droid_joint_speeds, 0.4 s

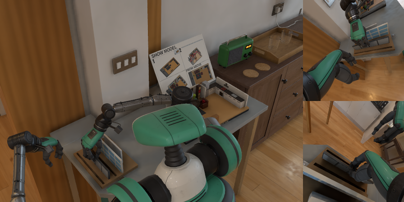R joints 117 19 -93 90 113 -56 -24, 503 115 62, 0 0 -100, 0 100 0, 4, tips 15 36 124, 24 54 126, 6 55 125, -10 40 64, -21 39 58. L joints 110 75 -71 102 115 -79 -32, 522 280 143, -1 -1 -100, -48 88 0, 32, tips 15 -23 125, 24 -70 126, 7 -70 125, -10 -40 66, -21 -39 60. Torso joints 112. Base. Camera -401 517 1070, 63 -51 -59, -63 -77 -1

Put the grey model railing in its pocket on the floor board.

[0.18, 0.00, 0.06, -0.04, 0.14, -0.14, 0.01, 1.00, 0.000, 0.000, 0.000, 0.001, -0.003, 0.001, 0.000, -0.003, 0.001, 0.000, 0.000, -0.008, 0.002, 0.000, -0.008, 0.01, 0.00, 0.00, 0.00, 0.00, -0.01, 0.00, 0.67, 0.000, 0.000, 0.000, 0.000, 0.000, 0.000, 0.000, 0.000, 0.000, 0.000, 0.000, 0.000, 0.000, 0.000, 0.000, -0.002, 0.000, 0.000, 0.000]
